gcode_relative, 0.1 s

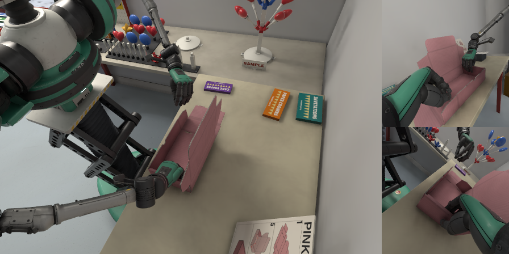R 406 -124 44, 1 6 -100, -6 100 6, 4, tips 14 39 123, 20 58 125, 4 58 124, -13 57 121, -28 56 109. L 325 159 123, 10 -62 -78, -80 42 -44, 0, tips 14 -36 125, 21 -47 124, 4 -50 125, -12 -51 122, -27 -53 110. Base. Camera 670 -374 773, -30 53 -79, 92 37 -11

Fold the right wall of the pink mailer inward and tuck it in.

T1 G91 G1 X-0.7 Y-0.1 Z0.3 A0.0 B0.0 C0.0 S0.0
